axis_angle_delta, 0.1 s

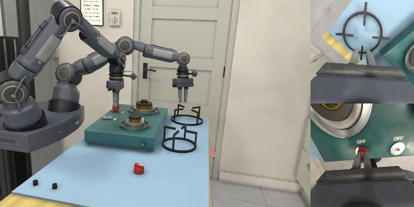R 353 127 969, 0 0 -100, 4 -100 0, 9. L 665 336 972, 9 -11 -99, -74 -67 0, 23. Base. Camera 763 -989 1274, -18 95 -24, 98 20 5

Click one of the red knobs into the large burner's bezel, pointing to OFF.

right position: -0.1 0.0 -0.9; rotation: -0.05 0.99 0.15 0.1; gripper: 0.0
left position: 0.0 0.0 0.0
